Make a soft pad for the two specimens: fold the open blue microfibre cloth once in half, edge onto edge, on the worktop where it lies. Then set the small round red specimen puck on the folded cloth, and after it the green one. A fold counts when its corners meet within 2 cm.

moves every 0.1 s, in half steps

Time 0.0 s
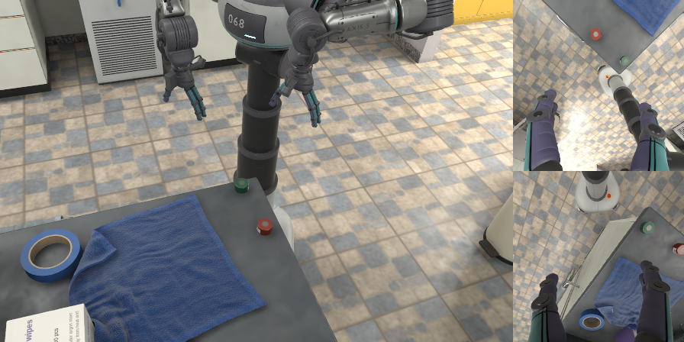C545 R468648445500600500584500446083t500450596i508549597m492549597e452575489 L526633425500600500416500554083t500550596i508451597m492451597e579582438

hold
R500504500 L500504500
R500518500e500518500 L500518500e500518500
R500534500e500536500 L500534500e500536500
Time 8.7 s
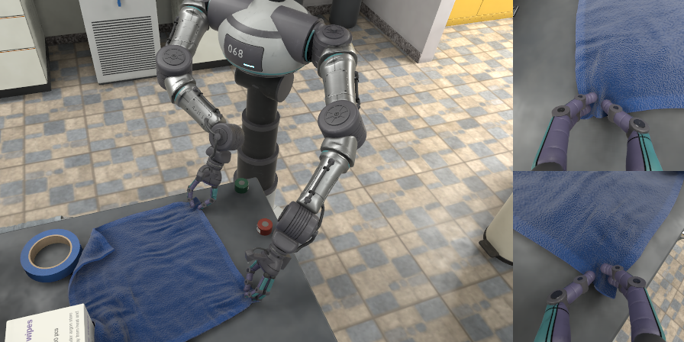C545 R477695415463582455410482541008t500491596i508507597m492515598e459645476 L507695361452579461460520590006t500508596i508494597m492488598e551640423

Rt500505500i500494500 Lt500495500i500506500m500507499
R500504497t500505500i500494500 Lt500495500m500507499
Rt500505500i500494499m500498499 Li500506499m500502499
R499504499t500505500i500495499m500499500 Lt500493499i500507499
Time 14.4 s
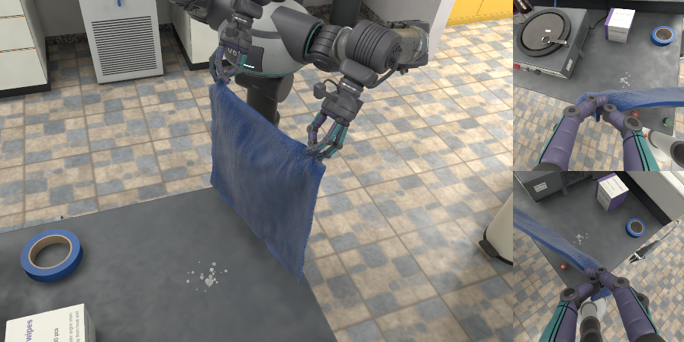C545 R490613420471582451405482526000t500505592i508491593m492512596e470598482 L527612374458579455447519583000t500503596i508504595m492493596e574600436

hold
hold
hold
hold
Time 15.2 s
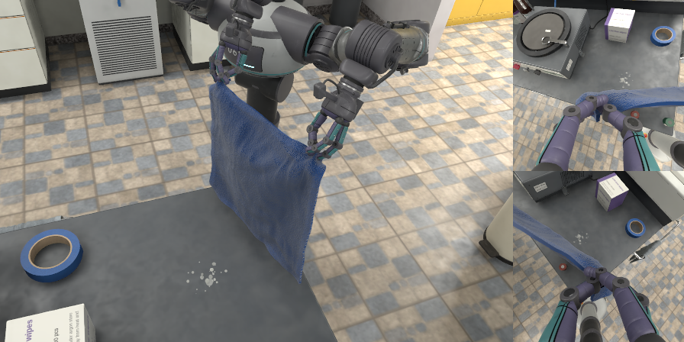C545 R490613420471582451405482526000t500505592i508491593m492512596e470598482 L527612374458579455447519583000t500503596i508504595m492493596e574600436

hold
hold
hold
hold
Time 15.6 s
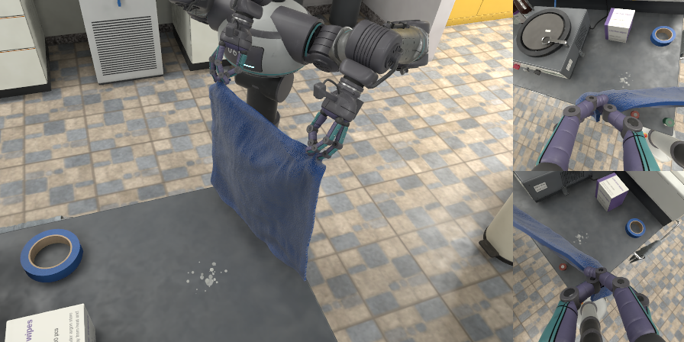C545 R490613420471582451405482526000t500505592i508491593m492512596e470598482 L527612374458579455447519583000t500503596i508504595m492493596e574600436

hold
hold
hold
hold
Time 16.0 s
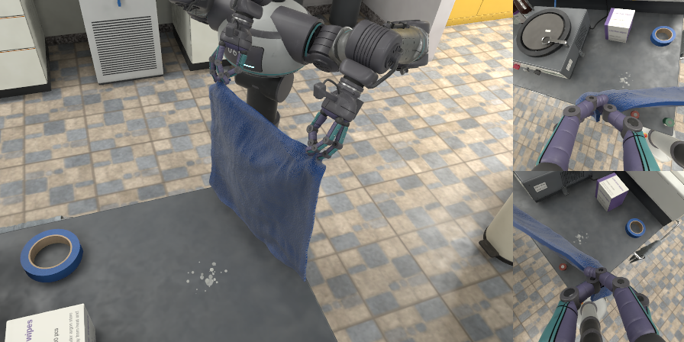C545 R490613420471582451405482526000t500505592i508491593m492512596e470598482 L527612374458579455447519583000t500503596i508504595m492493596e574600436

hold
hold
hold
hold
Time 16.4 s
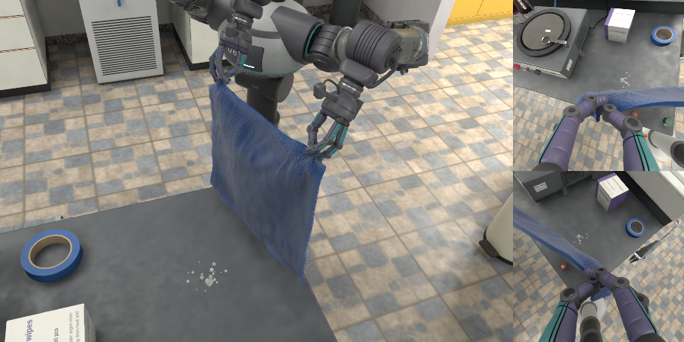C545 R490613420471582451405482526000t500505592i508491593m492512596e470598482 L527612374458579455447519583000t500503596i508504595m492493596e574600436

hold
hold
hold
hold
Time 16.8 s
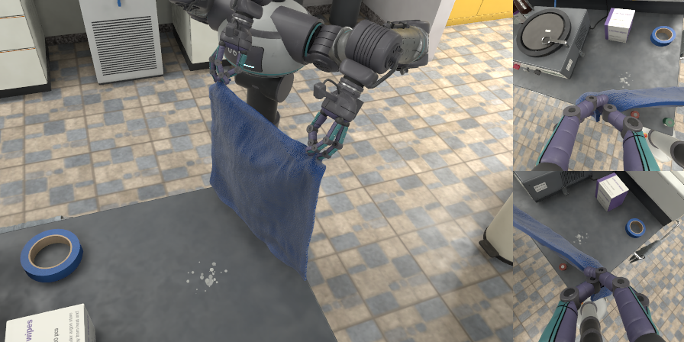C545 R490613420471582451405482526000t500505592i508491593m492512596e470598482 L527612374458579455447519583000t500503596i508504595m492493596e574600436

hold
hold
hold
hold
R499502501 L500502500
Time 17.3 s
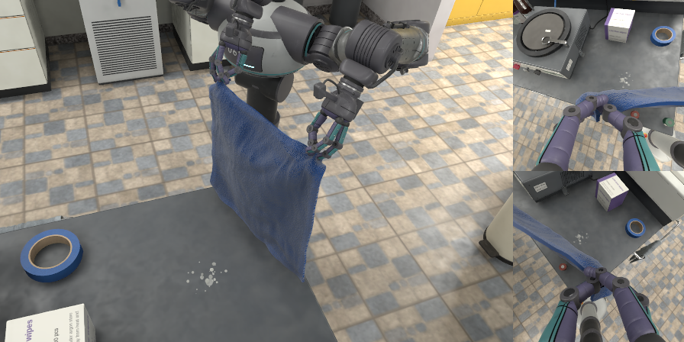C545 R490613421471582451405482526000t500505592i508491593m492512596e470598482 L527612374458579455447519583000t500503596i508504595m492493596e574600436

R497506500 L497508500
R496516499 L496518499500498500500
R493526496 L493528496
R488536492 L488536492
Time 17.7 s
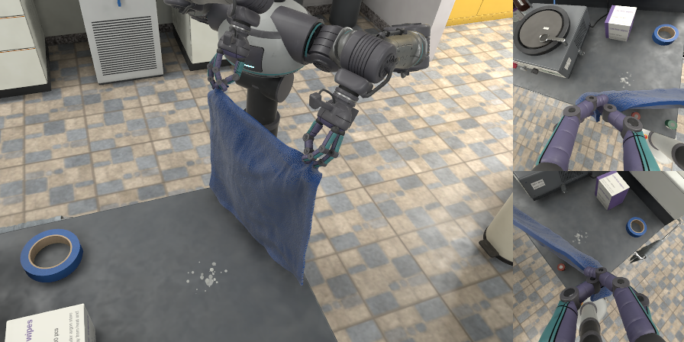C545 R489618420471582451405482526000t500505592i508491593m492512596e468599482 L526617373459579455447519582000t500503596i508504595m492493596e574601436

R482540487 L484542488
R475540483 L477542484
R471538479 L471538479
R466534472 L465532471499500501500e466514478
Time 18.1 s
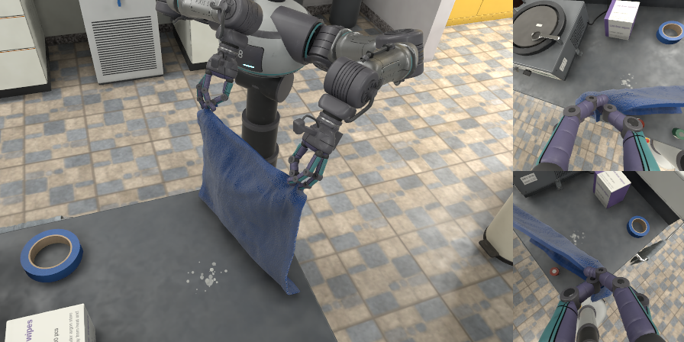C545 R484626416471582451405482526000t500505592i508491593m492512596e464603480 L521626369459579455446519582000t500503596i508504595m492493596e572603433

R459530465 L460530467497500503500
R451528461 L454530461497500503500
R447528457497498500500 L447528457496500504500
R445530456496500502500e501534490 L445530456490500508500
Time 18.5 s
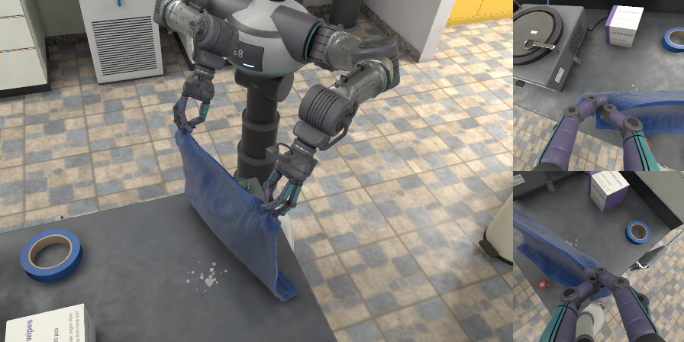C545 R473633406471581450405482525000t500505592i508491593m492512596e462608478 L510632360456576452446520582000t500503596i508504595m492493596e560607428

R447534457494500503500e505538486 L448536459486500512500
R454542461492500506500 L454542461482500516500
R459550465488500508500 L459550465478500521500
R459554468485500508500 L460556469476500521500
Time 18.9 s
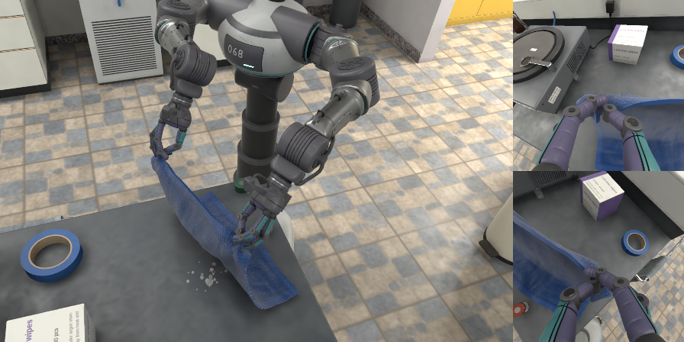C545 R463643398467576444406480527000t500505592i508491593m492512596e462616475 L500642352447563442443524579000t500503596i508504595m492493596e552615424

R462556471485500508500 L463558472476500521500
R472556477489500506500 L473556479481500518500
R484556485 L485556487489498509500
R499554499503500500500 L499556499501500499500
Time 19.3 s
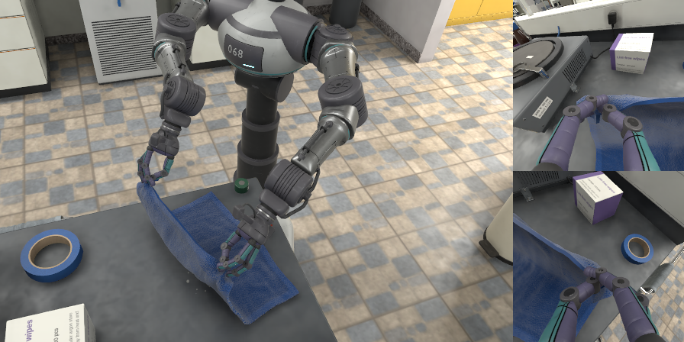C545 R457655394465572440407478528000t500505592i508491593m492512596e461623474 L495655348442551436440527575000t500503596i508504595m492493596e548625423

R512554511510500495500 L510554509512500489500
R524554519512500492500 L521552519520500481500
R528554523514500491500 L527552524524500479500
R532554527514500491500e492524500 L532554527523500480500
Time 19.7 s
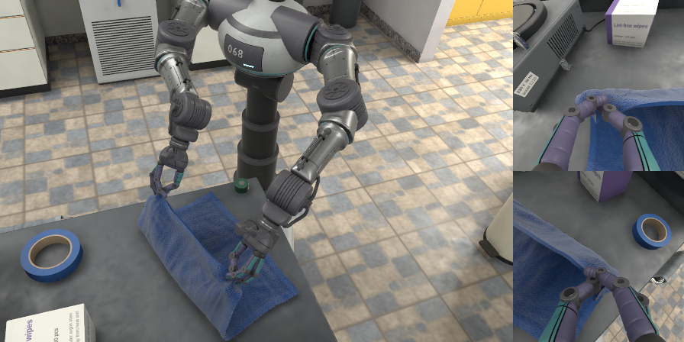C545 R462667398469579447405481526000t500505592i508491593m492512596e461628474 L500667352450567445444523579000t500502596i508504595m492493596e548627423

R535554529511500494500 L535556529519500482500
R538554532506500497500 L538554532515500487500
R537554534 L538554532512500489500e537508501
R533548530501500499500 L535548529510500492500
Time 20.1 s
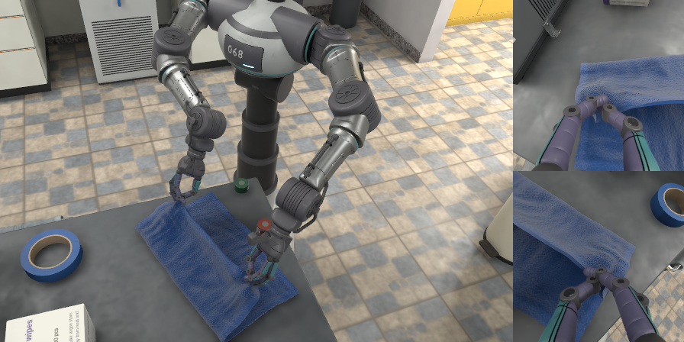C545 R470679405471582450405482525000t500505592i508491593m492512596e458633474 L508679358457577453446520582000t500502596i508504595m492493596e554628423

R528538523 L528538526505500494500
R518524516 L518524516504500496500
R510512509 L509512508
R504504504 L504504504
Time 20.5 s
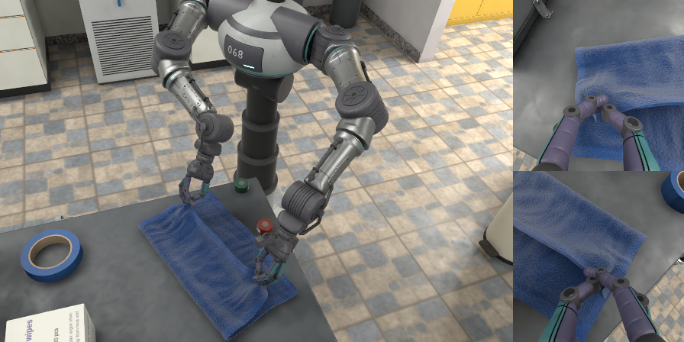C545 R474684407471582450405482526000t500505592i508491593m492512596e458635475 L511684361459579455446519582000t500502596i508504595m492493596e558628423

hold
L500500500
hold
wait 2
R501500501501498501500 L501500501499502499500
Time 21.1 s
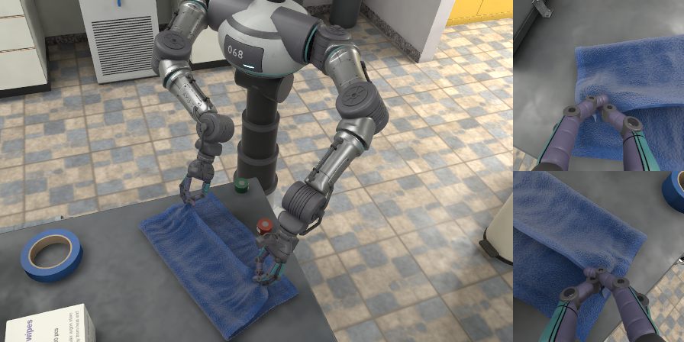C545 R474684407471582450405482525000t500505592i508491593m492512596e458635475 L512684361459579455446519582000t500502596i508504595m492493596e558628423

R503502503502496504500 L503500503497504497500
R507502507503492506500 L506500505496508496500
R515504511505488507500 L510502507494514495500
R519506512506484511500 L515504508491520492500
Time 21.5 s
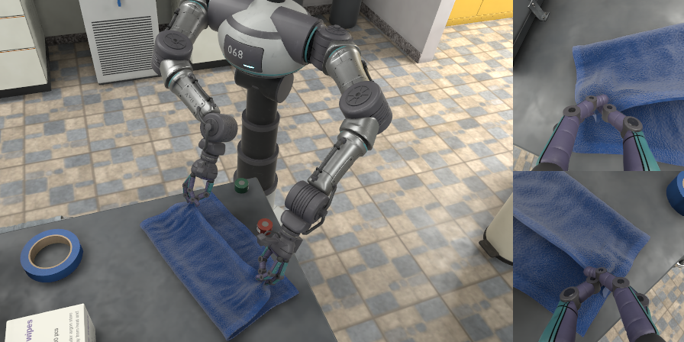C545 R476685409471582451404477518000t500506592i508491593m492512596e459635475 L513685362458579455454524585000t500502596i508504595m492493596e560628423

R522506514508480515500 L516506509488524489500
R523506516511478515500 L518506510488524486500
R525508517511478515500 L519506512488524486500
R525508517509478514500e506506500 L519506512488526486500
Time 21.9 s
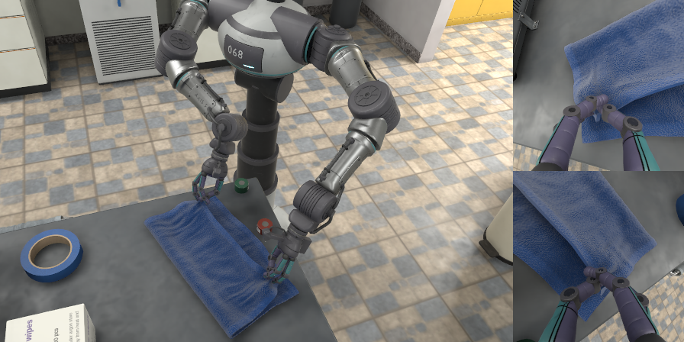C545 R481687412469582452406465500000t500506592i508491593m492512596e461634474 L517686365457579456473536589000t500502595i508504595m492493596e564628424

R523508516509478514500 L518506510487526488500
R523508516508478515500 L518506510487524488500
R523508516508478515500 L518506510489524488500
R520506513508480512500 L516506509491520489500
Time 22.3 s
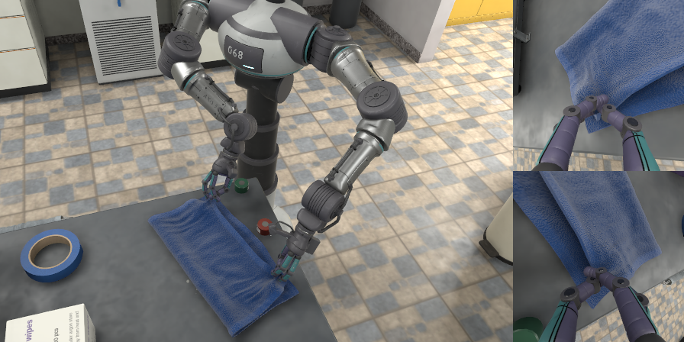C545 R487689416469582452412456482000t500506592i508491593m492511596e463634474 L521688367456579457494545589000t500502595i508504595m492493596e569629425

R515504511508486510500 L512504508491516492500
R512502508505490507500 L506502505494512495500
R507502504 L506502503497506497500
Rm500487495
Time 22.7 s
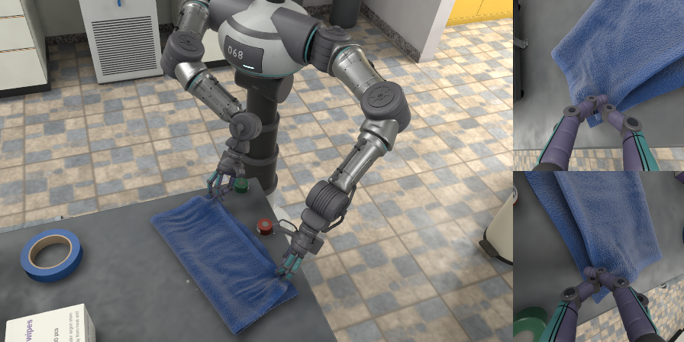C545 R489689417468582452415453476000t500506592i508491593m492511596e465634473 L522689368456579457501549587000t500502595i508505595m492493596e571629426

R500500500500500500500
L499498501
Rt500510493
hold
Rt500509494i500494497 Lt500485490i500508495
Rt500499499i500505501m500495497 Lt500495496i500498500m500504498
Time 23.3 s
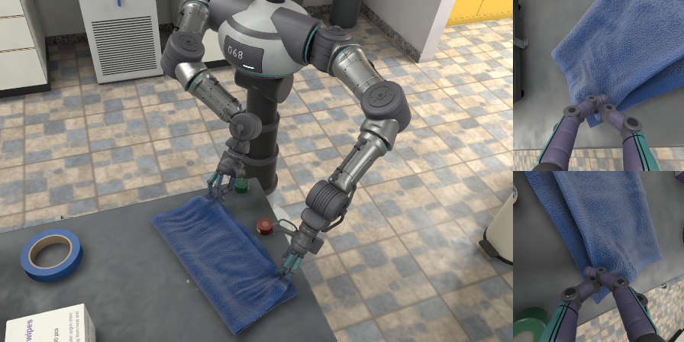C545 R489689417468582452415453476000t500506592i508491593m492511597e465634473 L522688368456579457501549587000t500502595i508504595m492493596e571629426

Rt500478504i500525505m500509500 Lt500515501i500479503m500488501
Rt500466504i500538503m500519500 Lt500529501i500468503m500477501
Rt500465503i500534503m500521501 Lt500531501i500472502m500475501
Ri500525500 Lt500520499i500479499
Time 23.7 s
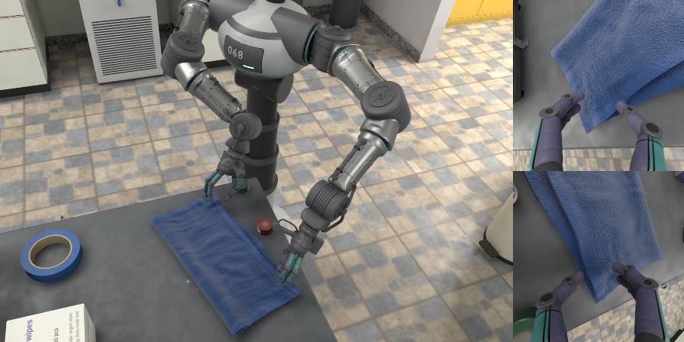C545 R489689417468582452415453476040t500474597i508523598m492527597e465634473 L522688368456579457501549587042t500528597i508477598m492473598e571629426

Lt500508499m500492499
hold
hold
hold
Li500499500
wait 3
